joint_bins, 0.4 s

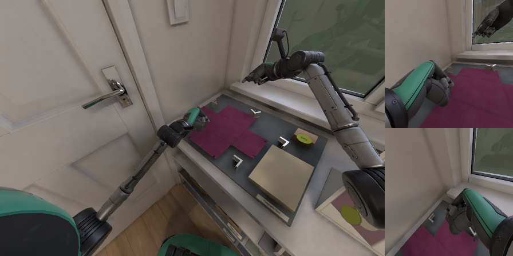R joints 72 12 -31 65 46 -60 51, 748 -24 186, 10 72 -69, 98 -18 -4, 0, tips 21 44 80, 17 48 125, 6 44 74, -10 40 66, -22 39 60. L joints 17 22 -18 115 8 -39 49, 596 107 63, 50 -50 -71, -86 -22 -46, 0, tips 21 -44 80, 18 -46 124, 6 -44 75, -10 -40 66, -22 -39 60. Torso joints 174. Base. Camera 177 26 458, 65 24 -72, 28 -96 -6

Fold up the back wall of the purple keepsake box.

133 108 109 77 103 159 126 0 128 128 128 128 128 128 128 128 128 128 128 128 128 128 128 128 128 128 128 128 128 128 0 128 128 128 128 128 128 128 128 128 128 128 128 128 128 128 128 128 128 128
